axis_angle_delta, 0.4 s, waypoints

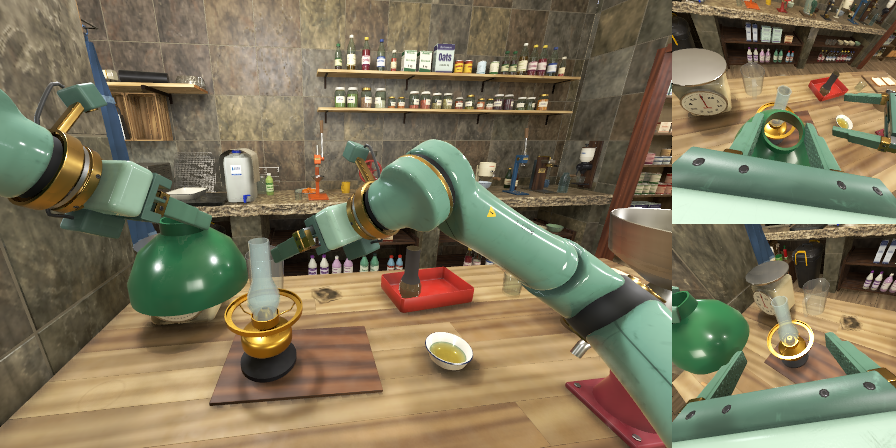R 547 -154 335, 78 35 -52, 41 -91 0, 110. L 566 19 389, 63 -57 -53, -66 -75 1, 56. Base. Head -23 17. Camera 164 -36 490, 88 -37 -30, -39 -92 0

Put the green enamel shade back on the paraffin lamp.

right position: -2.6 -1.2 0.9; rotation: -0.16 0.97 0.20 0.5; gripper: 11.0
left position: 6.1 -5.6 3.3; rotation: -0.14 -0.60 -0.79 0.2; gripper: 4.6
base: 0.0 0.0 0.0
